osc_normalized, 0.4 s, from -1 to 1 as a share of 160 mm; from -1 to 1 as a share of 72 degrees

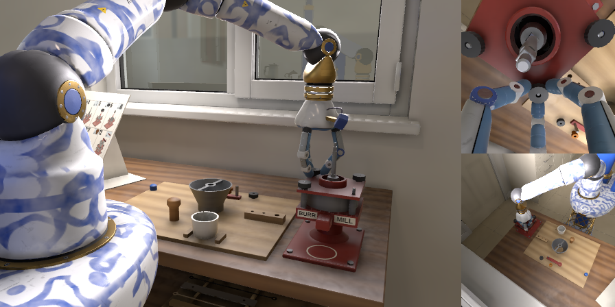R 549 -222 134, 0 0 -100, -20 98 0, 22, tips 0 -19 147, 17 10 147, -16 9 147. Camera -244 -387 352, 89 41 -23, 42 -91 0

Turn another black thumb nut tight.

[0.001, 0.001, -0.006, 0.000, 0.000, -0.257, 0.93, 0.000, 0.023, -0.010, -0.020, -0.012, -0.012, 0.015, -0.009, -0.009]
